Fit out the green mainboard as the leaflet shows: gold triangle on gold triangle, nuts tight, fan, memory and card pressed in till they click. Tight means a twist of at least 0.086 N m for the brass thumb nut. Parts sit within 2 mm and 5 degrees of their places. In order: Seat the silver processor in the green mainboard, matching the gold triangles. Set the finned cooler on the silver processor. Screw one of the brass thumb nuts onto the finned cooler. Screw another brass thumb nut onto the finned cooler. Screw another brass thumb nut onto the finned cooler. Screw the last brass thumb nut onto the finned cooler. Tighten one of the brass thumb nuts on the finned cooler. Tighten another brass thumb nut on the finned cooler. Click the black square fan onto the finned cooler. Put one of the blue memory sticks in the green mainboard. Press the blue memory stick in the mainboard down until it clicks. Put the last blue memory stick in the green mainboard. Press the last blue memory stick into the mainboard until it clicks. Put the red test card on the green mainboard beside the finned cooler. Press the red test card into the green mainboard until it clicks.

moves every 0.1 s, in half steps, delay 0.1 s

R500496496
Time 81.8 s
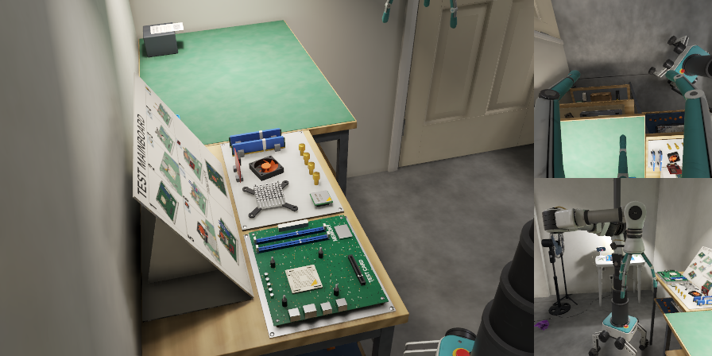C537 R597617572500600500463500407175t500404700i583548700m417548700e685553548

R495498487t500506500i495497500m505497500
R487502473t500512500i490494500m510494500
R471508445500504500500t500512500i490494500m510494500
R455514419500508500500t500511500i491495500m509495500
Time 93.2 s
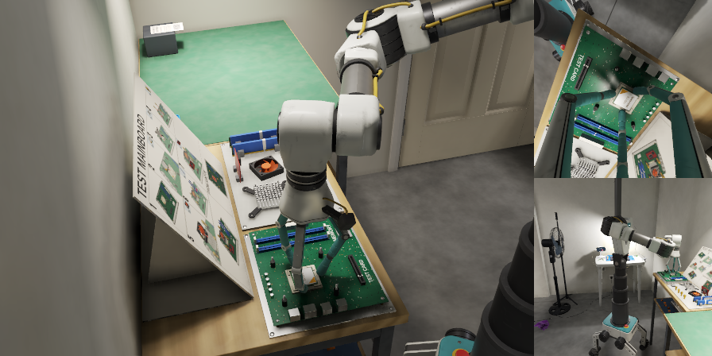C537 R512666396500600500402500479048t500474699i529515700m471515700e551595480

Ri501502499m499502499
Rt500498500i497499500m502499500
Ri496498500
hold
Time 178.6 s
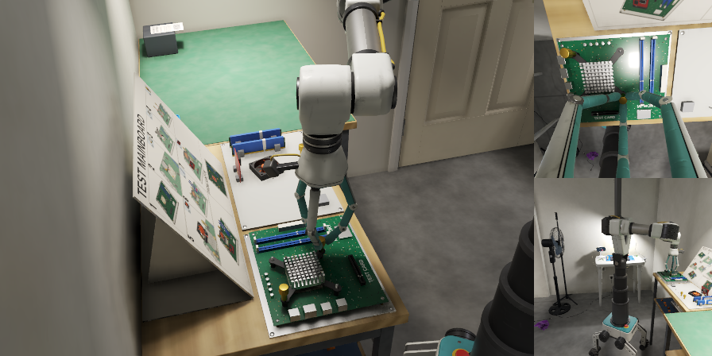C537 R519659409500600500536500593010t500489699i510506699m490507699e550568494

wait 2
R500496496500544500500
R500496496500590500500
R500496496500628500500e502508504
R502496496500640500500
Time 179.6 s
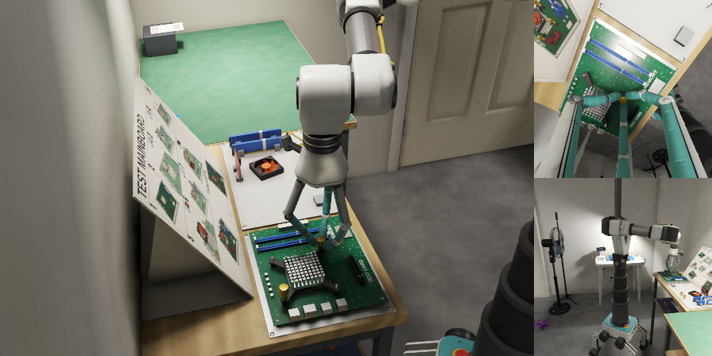C537 R519659409500600500600500500010t500489699i511506699m491507699e550572495

R500496496500644500500e502516500
R500496496500644500500
R500496496500642500500
R500496496500642500500
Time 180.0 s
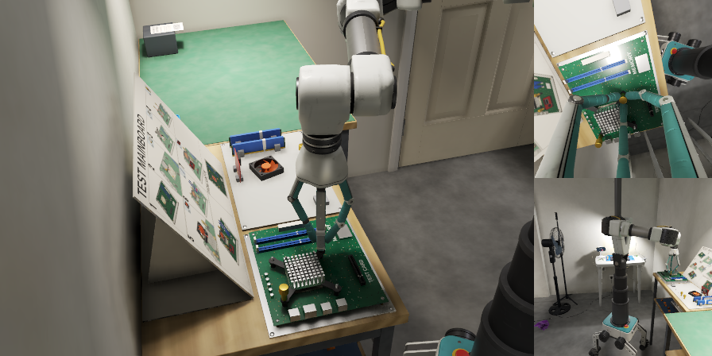C537 R519659409500600500575500434010t500489699i511506699m491507699e550574495

R500496496500642500500
R500496496502644500500e502518498
R500496496502644500500
R500496496500644500500
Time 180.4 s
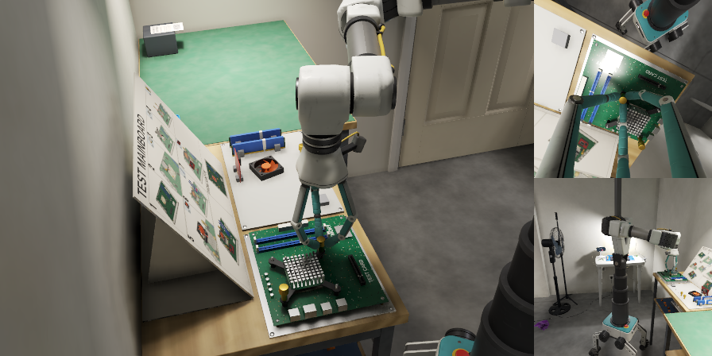C537 R519659409500600500492500400010t500488699i510505699m490506699e551579494

R500496496500642502500
R500496498500642502500
R500496498500642500500e506524503
R500496498500642500500
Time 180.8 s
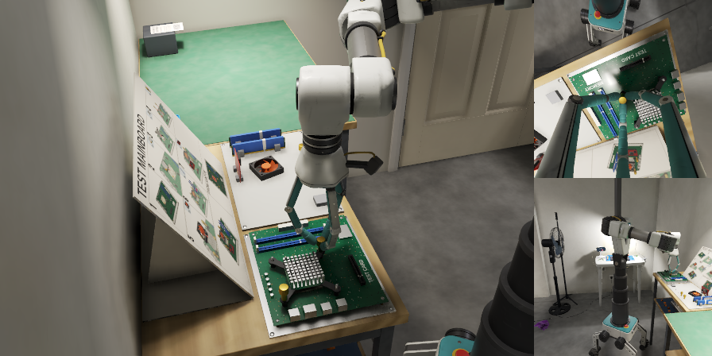C537 R519659409500600500422500438010t500488699i510505699m490506699e552584495

R500496498500642500500
R500496496500642500500i483493493m514490494
R500496496500644500500
R502496496500644500500e508530499
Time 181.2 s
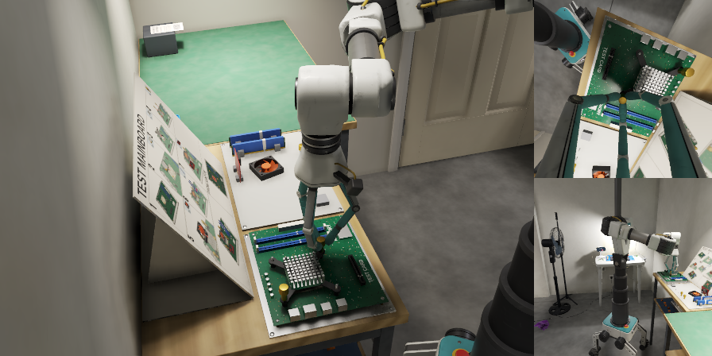C537 R519659409501600500401501515010t500488699i509506699m489506699e553589494

R502496498500644500500
R502496498502642502500
R502496498502642500500
R502496496502634500500
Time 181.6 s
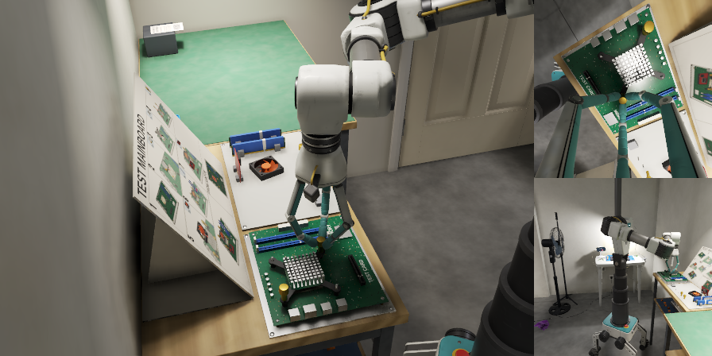C537 R519659409500600500436500577010t500488699i509506699m489506700e554593494

R502496496500598500500e507522495
hold
hold
Ri484491493m516490493
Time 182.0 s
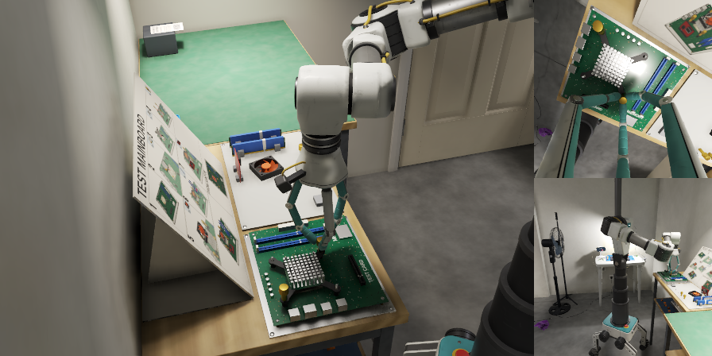C537 R519659409500600500483500599010t500489699i509506699m489506700e555598493

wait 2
R500496498500498500500t500506498i492496497m508495497
R500496498500488500500t500499500i499500500m500499500
R500496498500448500500i501500500m499500500
R502498498500406500500t500498500i501500500m499501500
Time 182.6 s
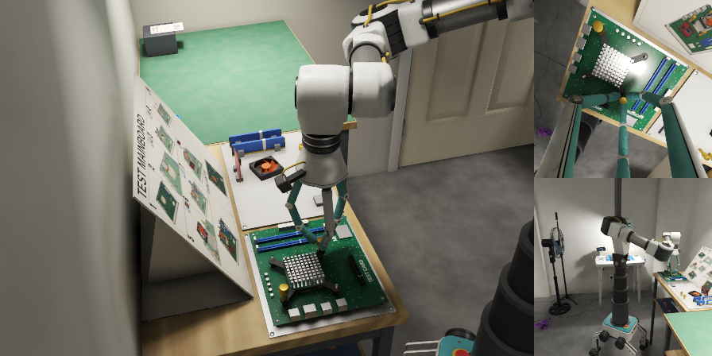C537 R519659409500600500480500598013t500487699i510507700m488507700e555597493

R502498498500374500500t500498500i502501500m499501500
R502500498500360500500t500497500i502501500m499501500e489462507
R500498498500356500500t500497500i503502500m497502500
R500498498500356500500i503501499
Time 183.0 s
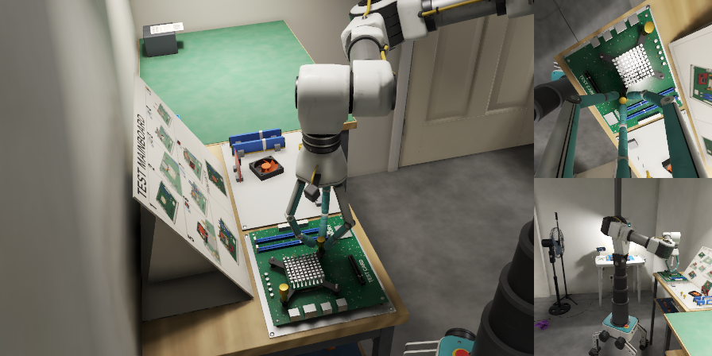C537 R519658409500600500422500562018t500484699i512508700m486508700e554593494

R502498498500356500500t500498500m498501499
R502498498500356500500i502500500
R502500498500356500500e492464503
R500498496500362500500t500502500i499499500m502498500
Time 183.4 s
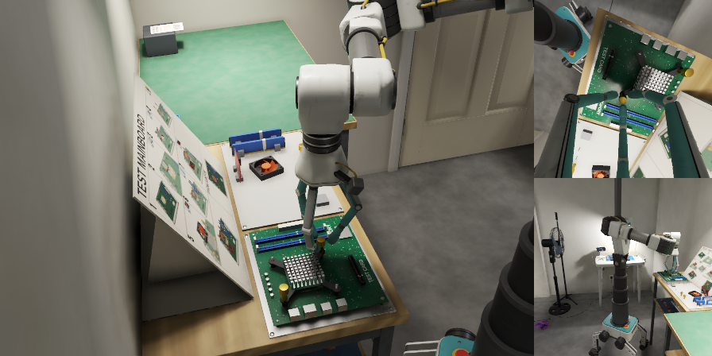C537 R519658409500600500404500474023t500482699i516509699m484509699e553586495

R500498496500396500500t500504500i496498500m504498500
R500498496500436500500m504498500
Rt500504500i496498500m504498500
Rt500504500i496498500m504498500
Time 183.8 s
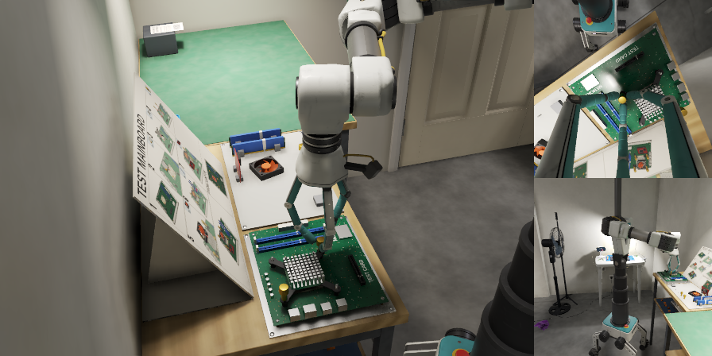C537 R519658409500600500426500433016t500485699i512507699m488507699e552583495

Rt500503499i496497498m504497498
Rt500511496i486492494m514492494
Rt500518492i477487489m523486489
Rt500520492i475486488m525485488
R500498498500520500500
R500498498500560500500i476486488
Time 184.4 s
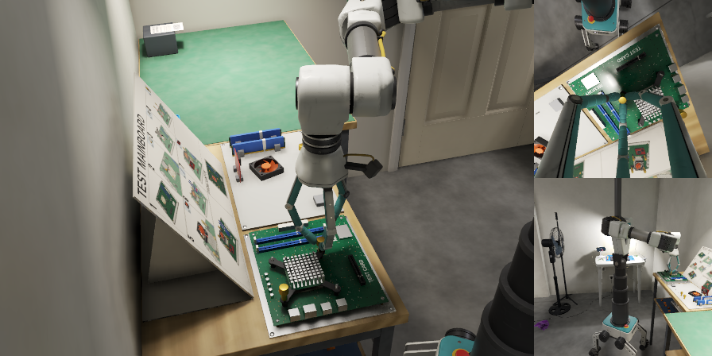C537 R519659409500600500427500432010t500488698i509505698m490506699e552583495

R500498498500596500500
R502498498502618500500
R502498496500624500500t500516494i479489490m519487490e504522496
R502498496500626500500t500514494i480490491m518488491
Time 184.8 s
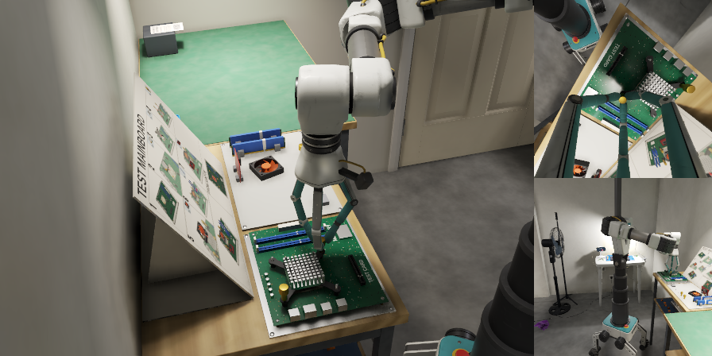C537 R519659409500600500402500478010t500488698i510505698m491506699e552586495

R502498496500626500500m518487491
R502498496500626500500t500514495
R502498496500626500500t500516495i479489491m519486491
R502496496500626500500t500518494i476487489m522484489
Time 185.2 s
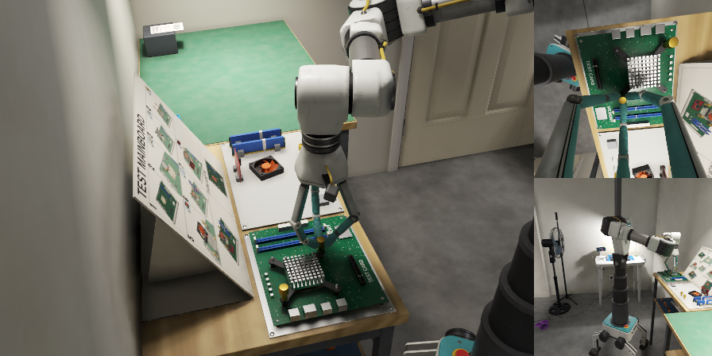C537 R519659409500600500412501548010t500488698i510505698m491506699e553590494

R502498496500626500500t500520492i473486487m525482487e509530495
R500498496500626500500t500521491i471485485m526481485
R500498496502606500500m526481486
R500496496500566500500
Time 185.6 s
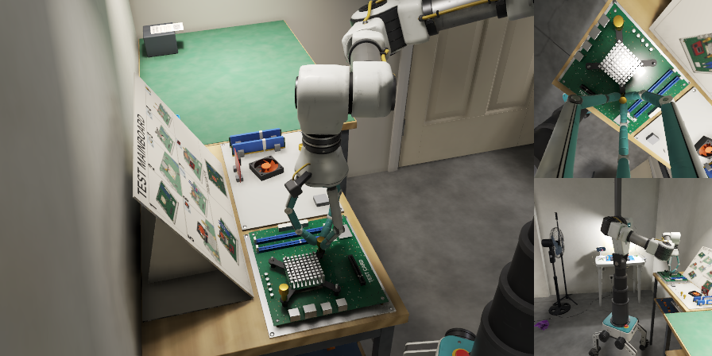C537 R519659409500600499473501596009t500489698i510505698m491507698e555597493

hold
R500496496500508502500
Rm525479486
hold
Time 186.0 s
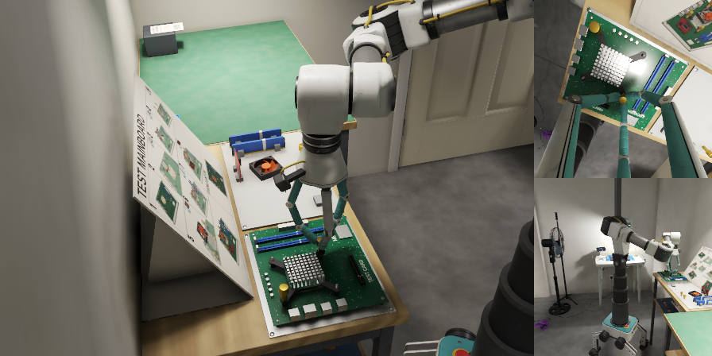C537 R519659409500600500486500599009t500489698i510505698m492507698e556598493

R500496496500500500500t500515494i477490490m519484490
Rt500505498i492496497m507494497
Rt500499500i501500500m499500500
Rt500499500i501500500m499501500
R500498496t500498500i501501500m499500500
Rt500498500i501501500m499500500
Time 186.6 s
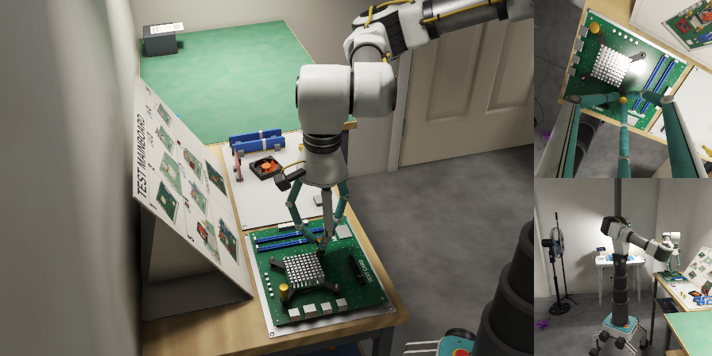C537 R519659409500600500486500599014t500487698i512506699m489509699e556598493

Ri501501500
Rt500501500m499500500
Rt500501500
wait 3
Rt500498501i502501500m498500500
Rt500497501i502502500m497500500
R502500498t500497501i502502500m497500500
hold
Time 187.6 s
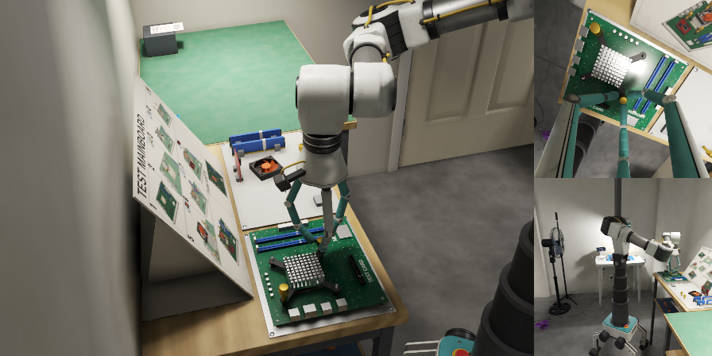C537 R519659409500600500486500599021t500483699i515508699m485509699e556598493

Rt500498500
Rt500499500
R500498498
hold
R500488498
R502470498
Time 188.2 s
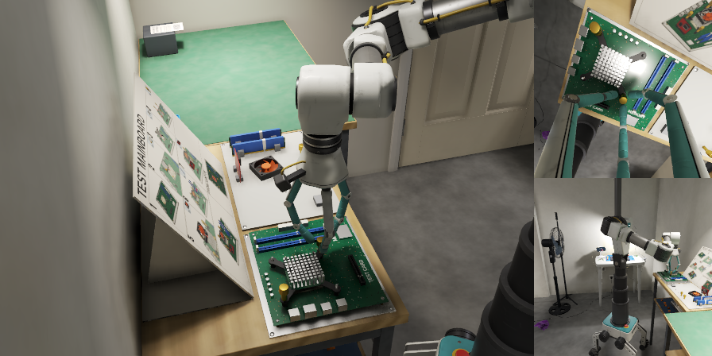C537 R519659409500600500486500599023t500482699i515509699m485509699e556598493

R501460512t500499500i501501500m499500500
R500460538500498500500
R499470570500480500500m499500500
R499482596500448500500
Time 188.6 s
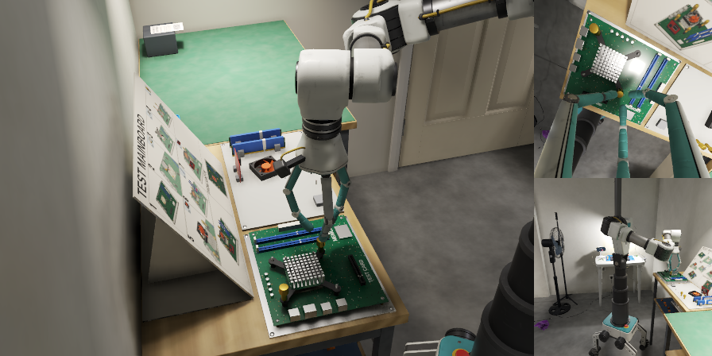C537 R519653413500600499486501599025t500481699i516510699m484509699e556596495

R498490608502416500500e533466594
R496496602502392500500e534462588
R497498592502380498500
R498498584500374498500
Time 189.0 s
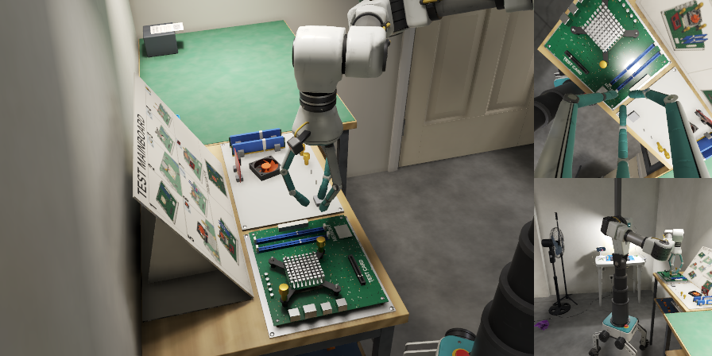C537 R518652432500600500435500576025t500481699i516510699m484509699e562590512

R498498584500372498500
R496498584500372500500
R498498584500372500500
R498498584502372500500e541470558
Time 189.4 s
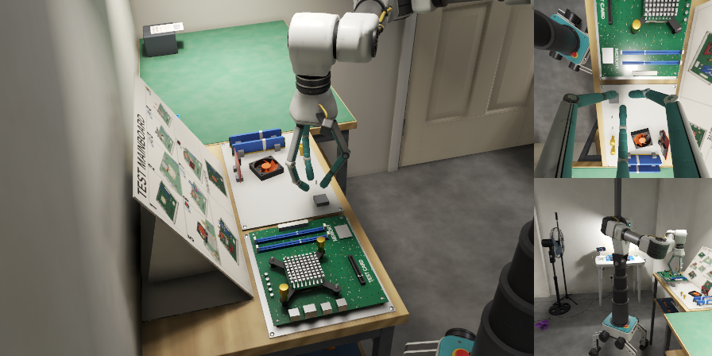C537 R518652445500600499402500522025t500481699i516510699m484509699e567586520

R498498584502372500500e543468556
R498498584502372500500e545472555
R498498584500372500500e545474551
R498498584500372500500
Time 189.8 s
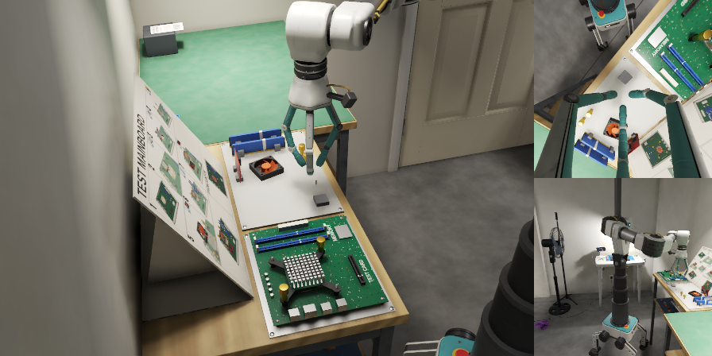C537 R518652461500600500418500443025t500481699i516510699m484509699e576580532

R497500592500380500500
R498504604502392500500
R498510606502418500500
R497518592502450500500
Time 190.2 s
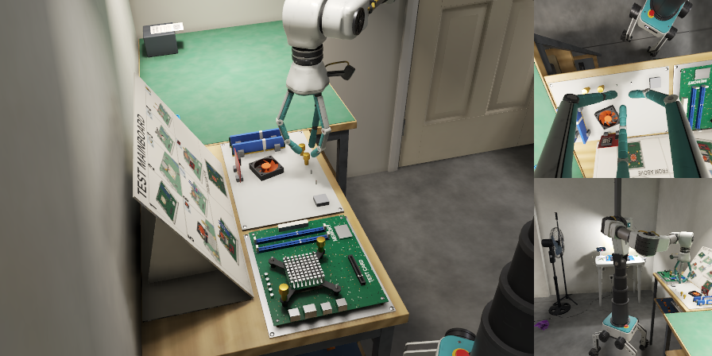C537 R517652476500600500463500407025t500481699i516510699m484509699e582578538

R500524566
R499528536
R501524514
R500518500
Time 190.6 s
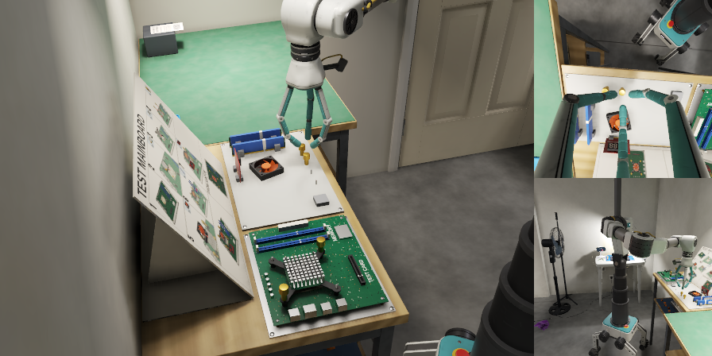C537 R517656487500600500478500403025t500481699i516510699m484509699e589578543

R500510498
R500504498
R500502498
hold
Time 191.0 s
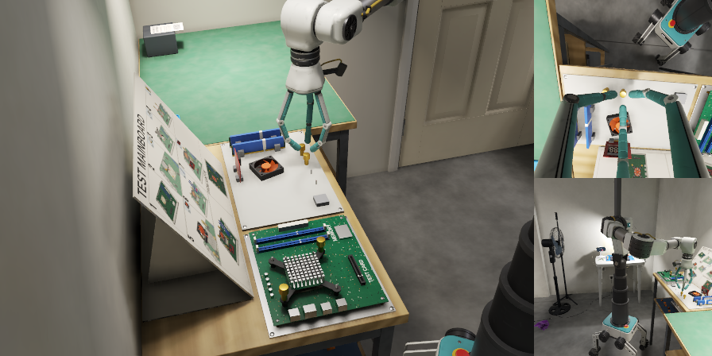C537 R517659487500600500478500403025t500481699i516510699m484509699e589580543

hold
hold
R502514496
R502528496
R502536496e502514498
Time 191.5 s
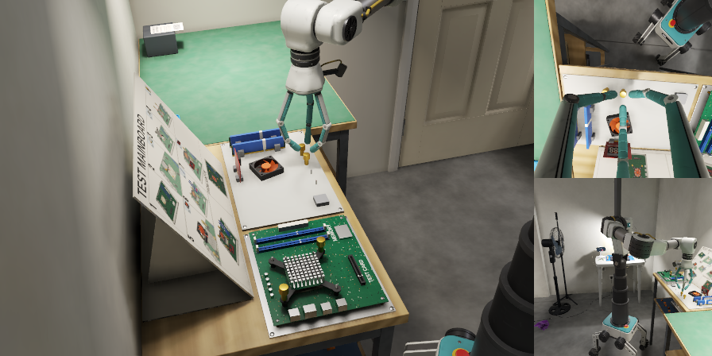C537 R517660487500600500477500403025t500481699i516510699m484509699e589581542

R500532498e504510500
R500522498
R502512498
hold
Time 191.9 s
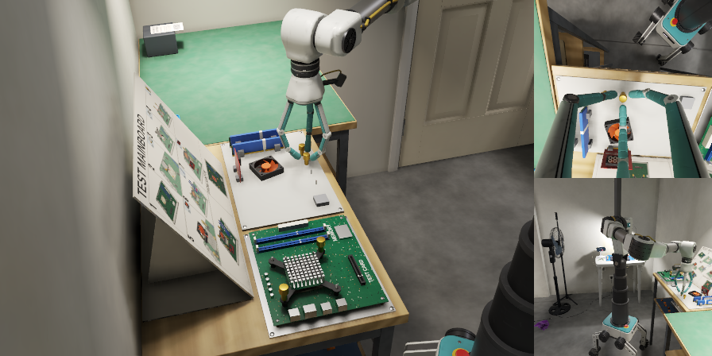C537 R517665487500600500477500403025t500481699i516510699m484509699e589582542

hold
hold
Rt500502500i498499500m502499500
Rt500504500i497498500m504498500
Rt500504500i497498500
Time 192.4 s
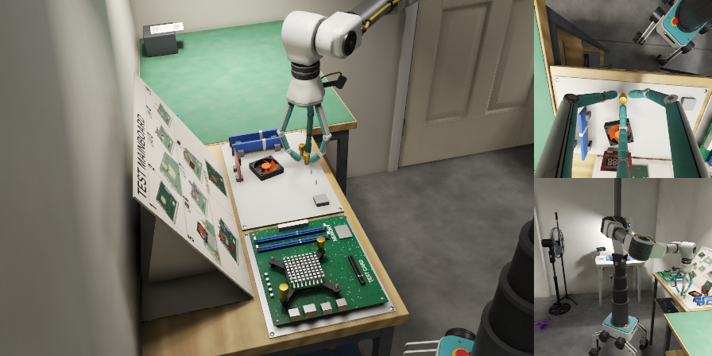C537 R517666487500600500477500403024t500481699i516510699m484509699e589583542

Rt500504500i497498500m504498500
Rt500504500i497498500m504498500
Rt500504500i497498500m504498500
Rt500499500i496498500m499500500
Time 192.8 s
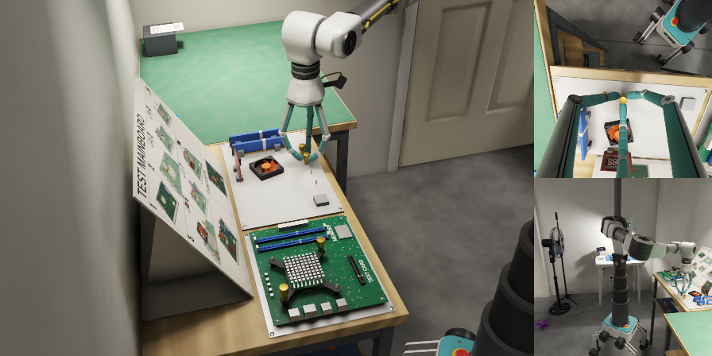C537 R517666487500600500477500403014t500487699i512507699m489507699e589583542

R500498496t500503499i495497498m505497498
Rt500509497i490494496m511493495
Ri492495496m512494495
R500494498m511494496
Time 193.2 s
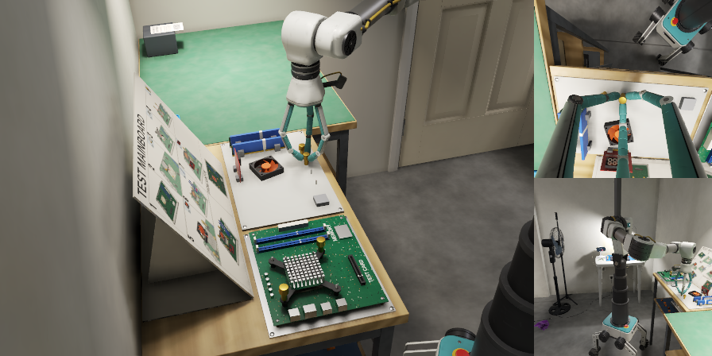C537 R517666487500600500477500403012t500487699i510506699m489506699e589583542

R502480498
R500460496i491494496m510494496
R499438488
R496424478
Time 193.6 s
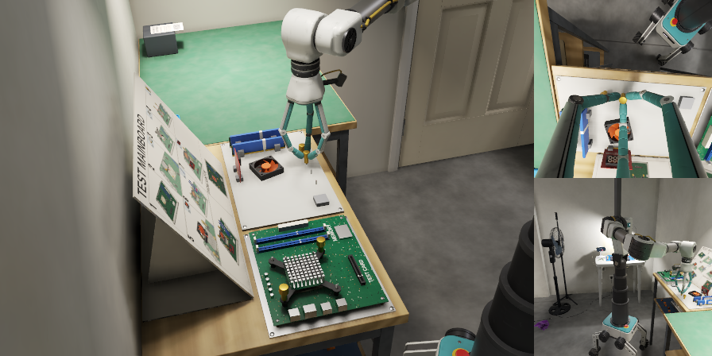C537 R517664487500600500477500403011t500488699i510506699m490506699e589582542

R492424455500494500500
R486434432500484498500
R481454408500454498500
R476470393500422498500e431482447
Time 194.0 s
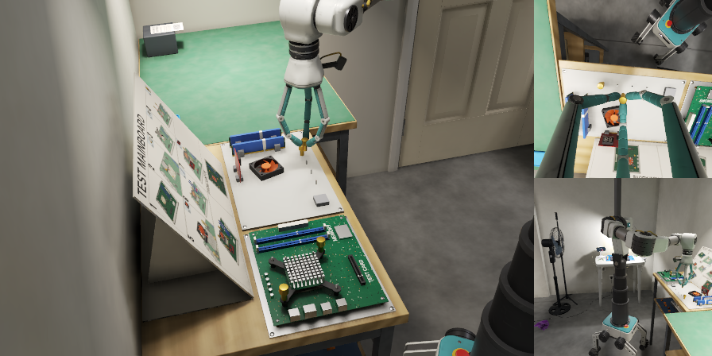C537 R515651480500600500483500402011t500488699i510506699m490506699e583576539

R476486391500394500500e433488443
R478492395500380500500e439490444
R481498402500376500500t500509497m511492496e445494445
R481496404500374502500t500510496i489493496m512491495e447494443
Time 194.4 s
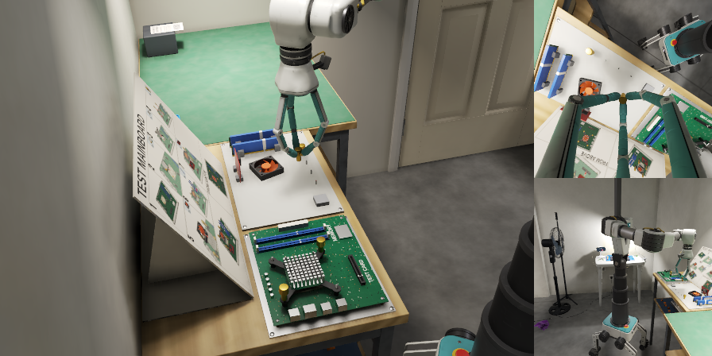C537 R511648462501600500541500409011t500488699i510506699m490506699e571574528

R479496404500374502500t500512496i487492495m514491494e449492441
R481496404500374502500e450492437
R481498404500374500500e450492433
R481498404500374500500t500511496e454492433
